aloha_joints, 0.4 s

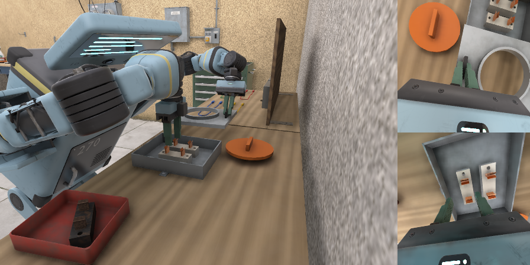R joints 143 12 -85 108 -71 92 -83, 388 20 92, 0 1 -100, 0 100 1, 52. L joints -16 116 61 103 132 -76 122, 493 286 115, 1 -50 -87, -100 0 -1, 7. Torso joints 287. Base. Camera 702 -595 371, -33 88 -36, 94 35 0
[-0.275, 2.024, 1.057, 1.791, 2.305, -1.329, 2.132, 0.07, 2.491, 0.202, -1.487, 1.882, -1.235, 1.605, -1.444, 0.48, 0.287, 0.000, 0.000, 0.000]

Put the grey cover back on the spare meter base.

[-0.295, 2.196, 1.075, 1.862, 2.332, -1.169, 2.297, 0.00, 2.525, 0.471, -1.445, 2.014, -1.166, 1.680, -1.559, 0.48, 0.287, 0.000, 0.000, 0.000]
